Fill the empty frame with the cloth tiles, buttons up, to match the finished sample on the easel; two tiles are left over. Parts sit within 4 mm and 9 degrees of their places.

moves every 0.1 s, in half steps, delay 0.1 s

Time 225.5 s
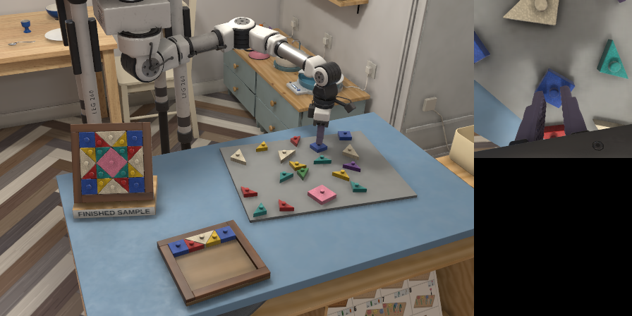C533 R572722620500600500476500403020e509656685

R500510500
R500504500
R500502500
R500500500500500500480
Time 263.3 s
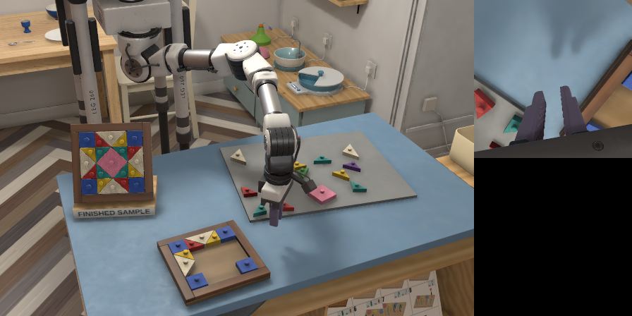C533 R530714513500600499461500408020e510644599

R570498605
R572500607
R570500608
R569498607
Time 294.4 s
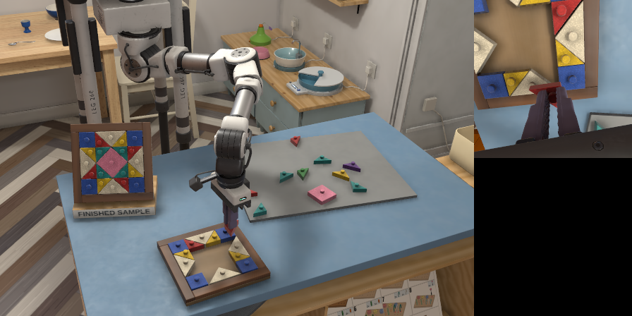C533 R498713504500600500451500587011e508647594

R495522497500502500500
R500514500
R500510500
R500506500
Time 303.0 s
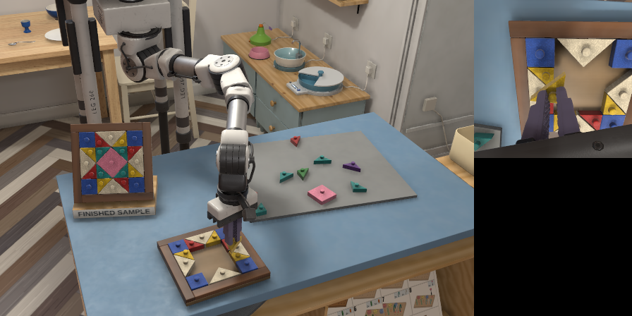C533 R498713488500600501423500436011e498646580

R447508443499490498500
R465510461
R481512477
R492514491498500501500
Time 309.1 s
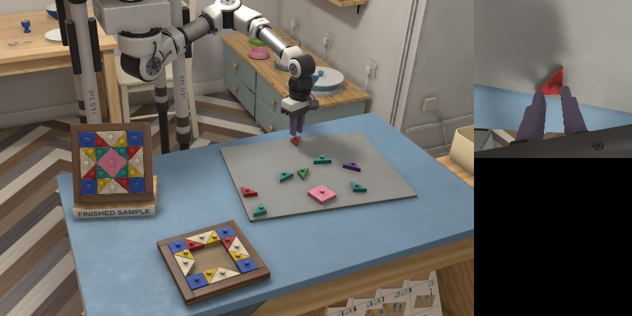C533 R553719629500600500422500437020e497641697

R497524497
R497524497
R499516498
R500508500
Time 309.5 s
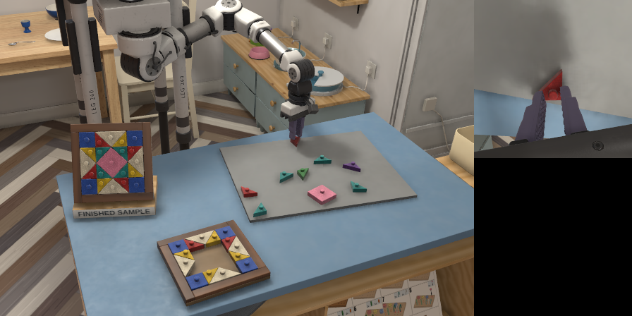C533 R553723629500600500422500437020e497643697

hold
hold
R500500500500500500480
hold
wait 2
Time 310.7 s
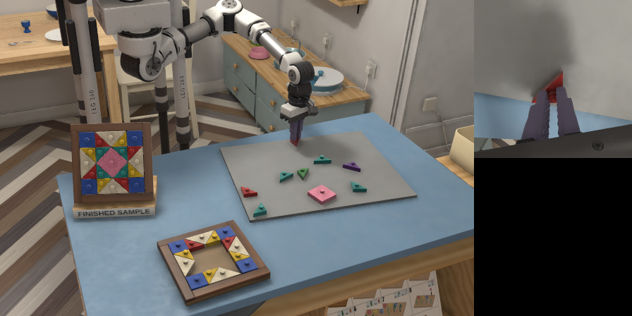C533 R553724629500600500422500437011e498644697

R491454474
R483460449500502500500
R471472419500510500500
R462484396500520500500
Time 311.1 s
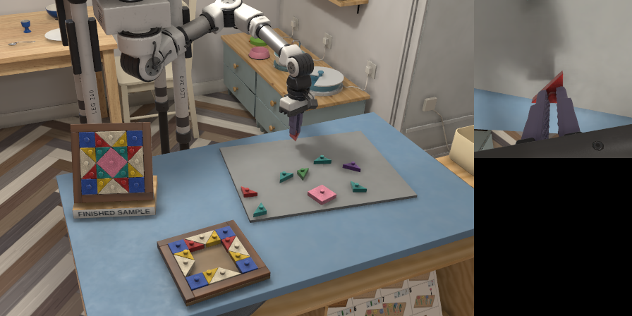C533 R551716623500600500422500437011e498639695

R458490381500530500500
R458494379500538500500
R456498380498542501500
R456500380498546501500
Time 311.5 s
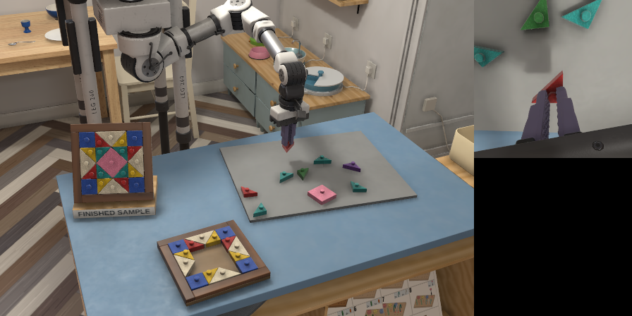C533 R542713599500600501410500455011e507638681

R458500379500548500500
R458500379500548500500
R456500380500548500500
R458498381497546500500
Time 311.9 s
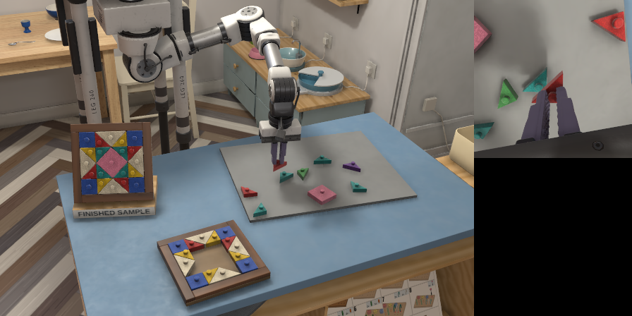C533 R533713572500600501401500489011e516640660

R458498381497546500500
R456500380499548498500
R458500379500548500500
R458500379500548500500
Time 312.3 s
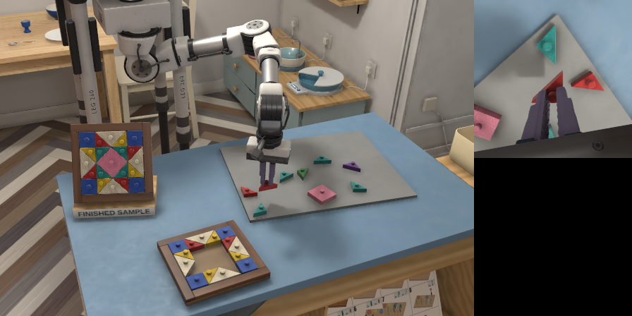C533 R522713543500600500405500530011e519644629

R456500380499548498500
R456500380499546498500
R458500379497544500500
R459502380497542500500
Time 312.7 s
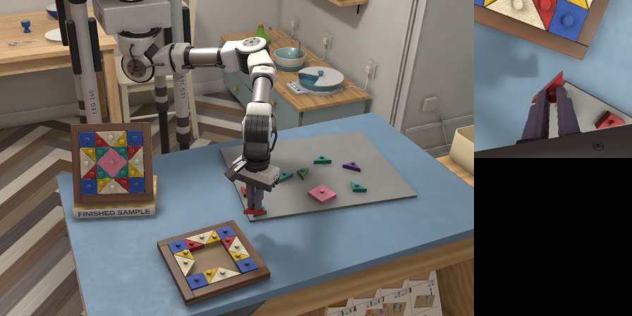C533 R514712520500600501418500558011e515647609

R459502383499536498500
R461504389499526498500
R468506406499516498500
R477508426
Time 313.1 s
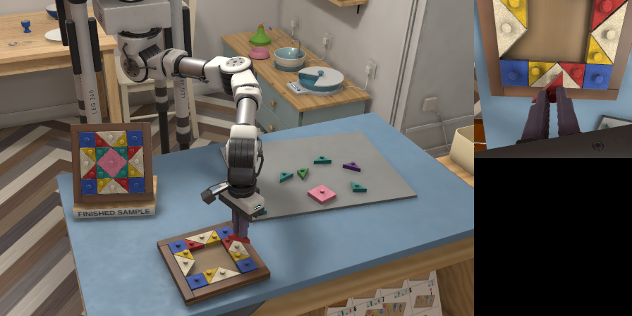C533 R504713494500600501437499578011e502651584

R484510450499502498500
R492512472
R500514487
R502514496
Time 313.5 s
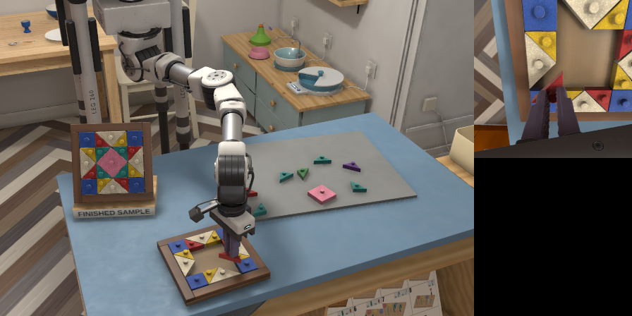C533 R500715482500600500440500580011e492654572

R502510499
R501506502
hold
hold
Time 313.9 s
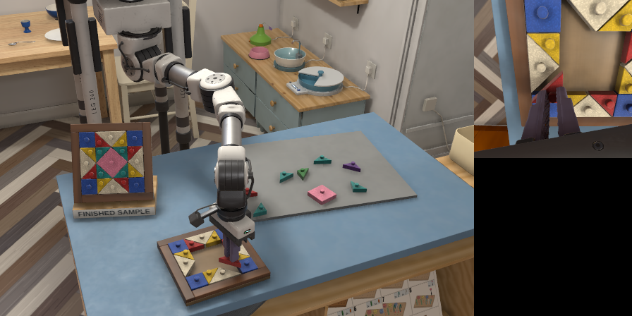C533 R500718482500600500440500580011e491656572

hold
R499510498
R497518500
R497520500
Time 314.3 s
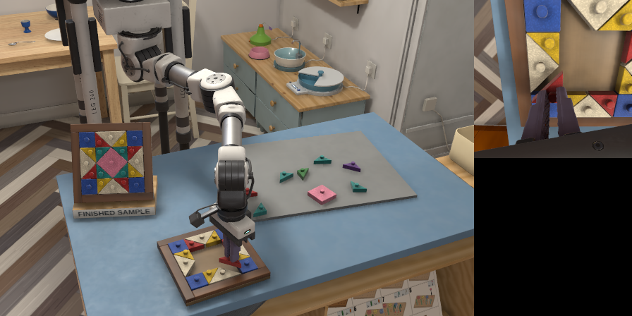C533 R500718482500600500440500580011e491656572

R502518499
R503516497
R506514495
R505510496
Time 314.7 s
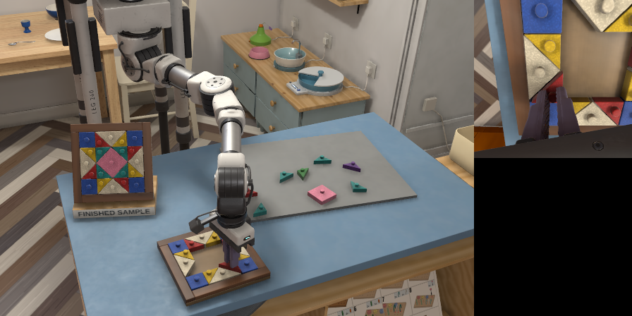C533 R500723481500600500440500580011e491658571

R500506497500500500510
R500502500500500500509
hold
hold
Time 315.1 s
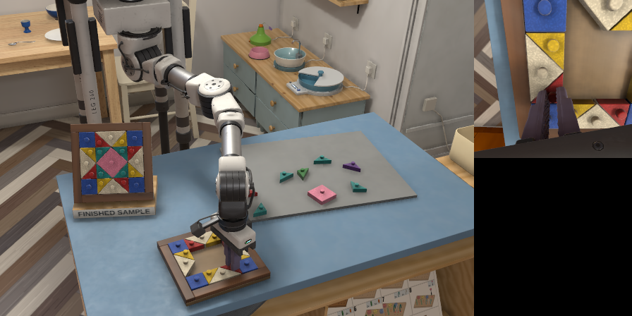C533 R501724481500600500439500580011e490659571

hold
hold
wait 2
R500478503
R502458509
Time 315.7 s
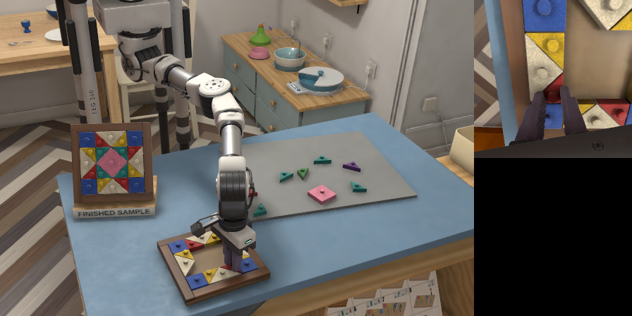C533 R501724481500600500440500580020e490659571

R506454532
R509466560500502500500
R513478593
R517488619501504502500
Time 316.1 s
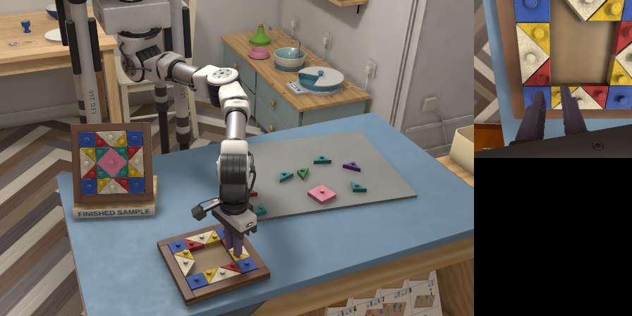C533 R502716488501600500440501580020e498653578

R520494635501506502500
R519496638501506502500
R519498638501506502500
R521498637503506503500
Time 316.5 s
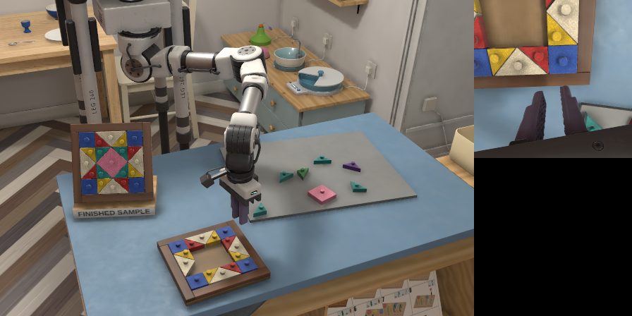C533 R506714515501600499443501582020e514648605

R520498635503506503500
R517502629501506502500
R513512609
R511522585
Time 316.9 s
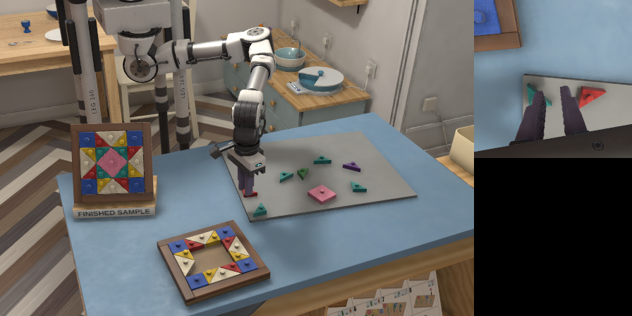C533 R510713544501600499447501585020e520645634

R507528552
R505526525
R502516509
R500506503
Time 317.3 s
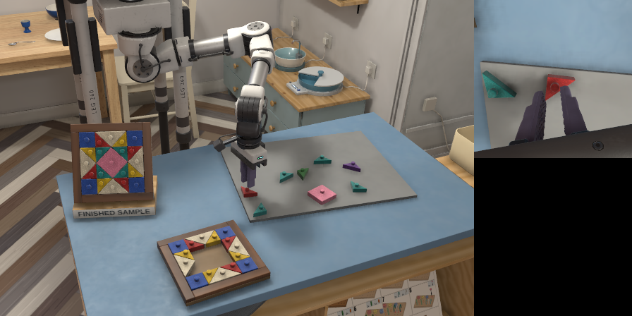C533 R512719557500600500447500585020e520646646

hold
hold
R499514498
R496528498
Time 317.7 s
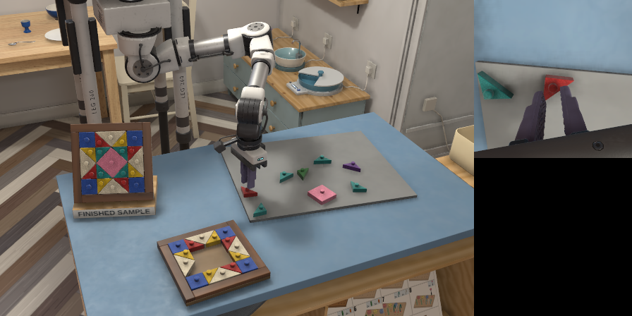C533 R512719557500600500447500585020e520646646

R497526500
R500516500
R500506500
R500502500
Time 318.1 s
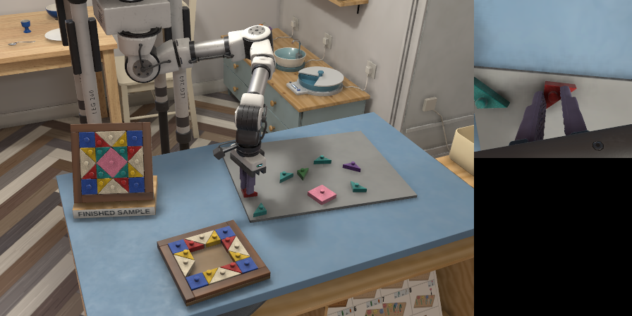C533 R511724557500600500447500585020e520649645

R500500500500500500480
hold
hold
hold
hold
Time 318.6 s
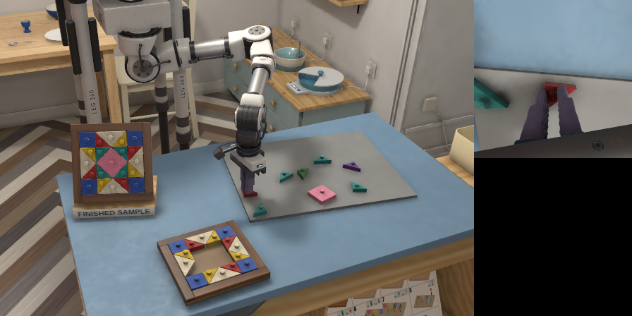C533 R511724557500600500447500585011e520649645

hold
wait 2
R499478498e500498503
R498456494
R491452476500496500500
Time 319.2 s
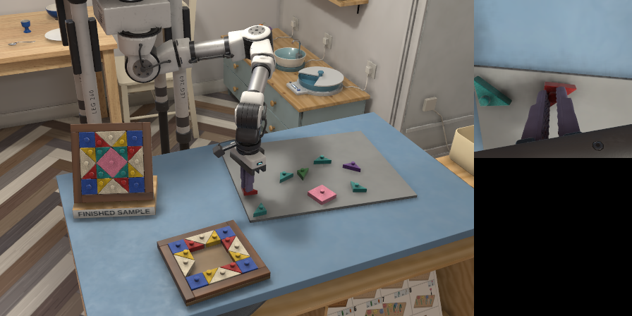C533 R511721556500600500447500585011e520649645

R484458456500488500500
R475472433500470500500
R466486416500452500500
R465494415500442500500
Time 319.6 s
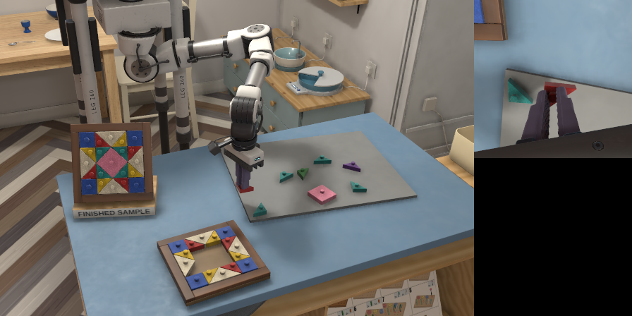C533 R507713545500600500434500575011e520645637

R467498421499438498500
R470498424499436498500
R471500425499436498500
R470500424500436500500
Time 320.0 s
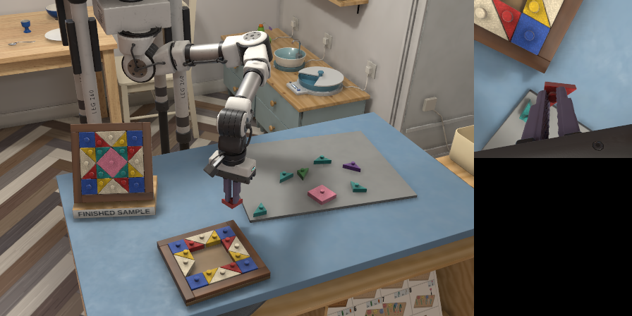C533 R500713528500600500407500537011e517643618

R468498425500436500500
R468498425499438498500
R470500424499438498500
R470500424499436498500
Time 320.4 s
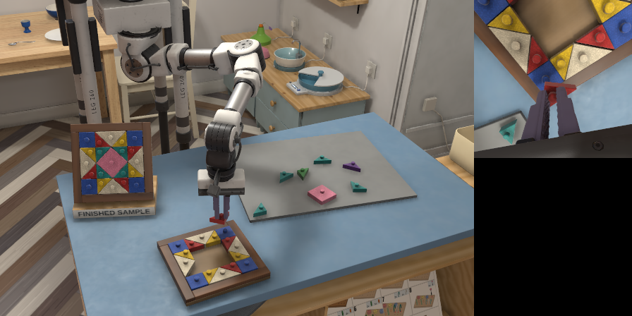C533 R493712511500600501401500490011e511643601

R470500424499436498500
R467500421499438498500
R467502418499440498500
R467506421499454498500
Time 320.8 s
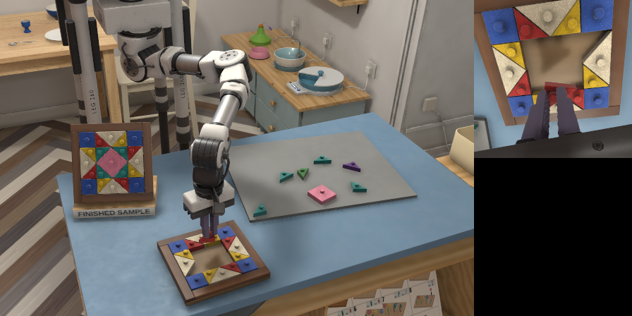C533 R486713494500600501417500445011e501645584

R469508426497472500500
R479512447497488500500
R490516472499496498500
R498516488
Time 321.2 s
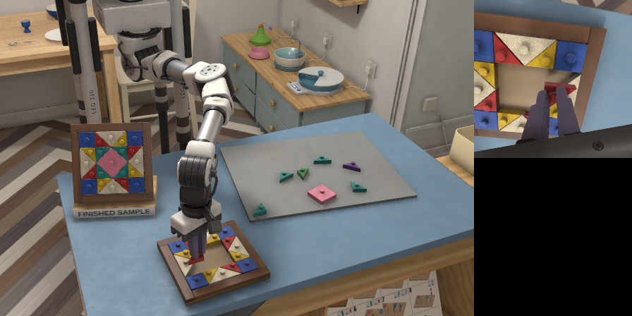C533 R480715480499600501429500430011e489649571

R499514496
R499510498
R500506500
hold
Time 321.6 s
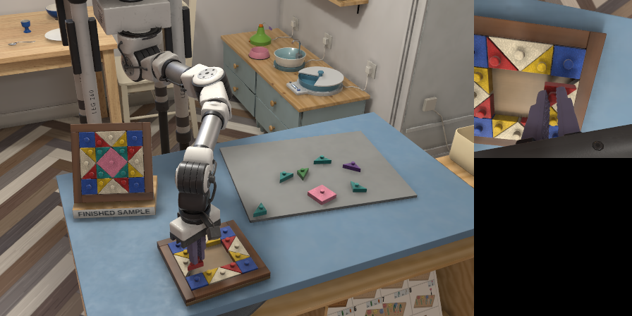C533 R480718479500600500429500430011e487651569

hold
hold
R497510497
R495518497
R496522498
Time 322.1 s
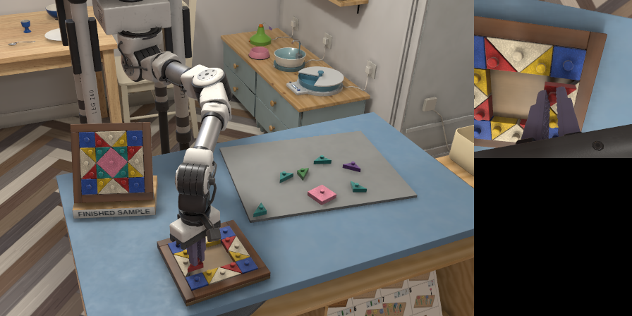C533 R479719479500600500429500430011e487651569

R500518500
R497516497
R494514492
R495510494
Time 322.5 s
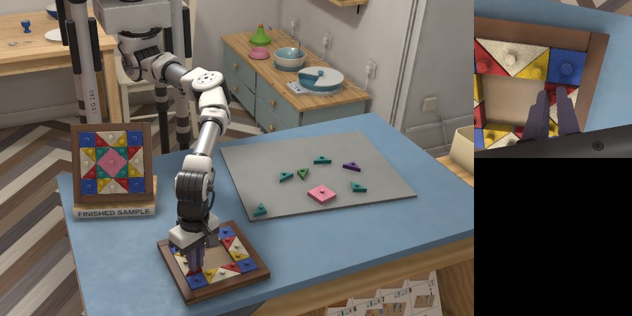C533 R479723478500600500429500430011e487653568

R499506498500500500510
R500502500
hold
hold
hold
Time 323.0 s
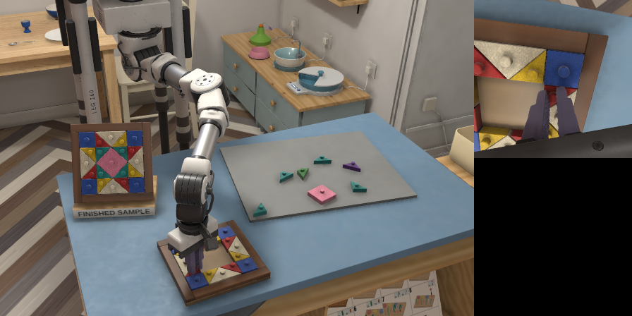C533 R478724478500600500429500430011e486654567

hold
hold
hold
R501480502
R505460509
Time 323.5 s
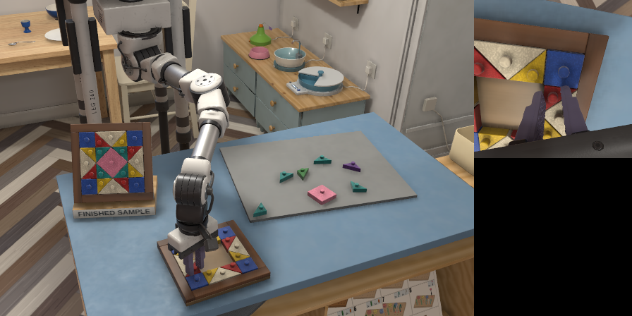C533 R478724478500600500429500430021e486654567

R519456529
R534466553
R550478578500502500500
R561486600500504500500
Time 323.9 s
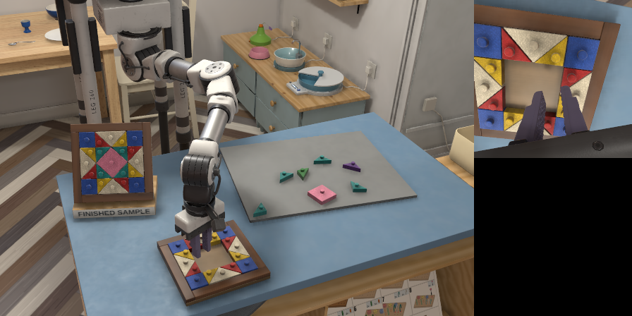C533 R484715486500600500428500430021e492648574

R567492611501504502500
R568496612501506502500
R570500614501506502500
R570498614501506502500
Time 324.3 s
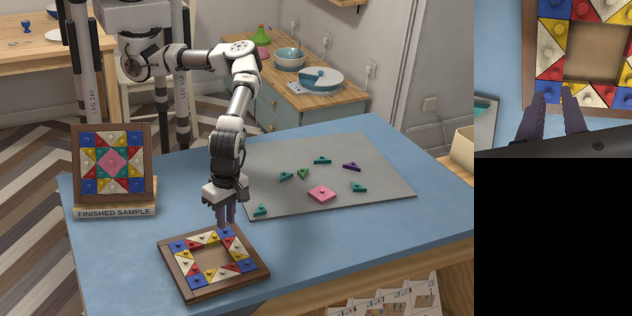C533 R498714510501600500426500433021e508642596

R570498614501506502500
R570498614501506502500
R570498611501506502500
R570498611
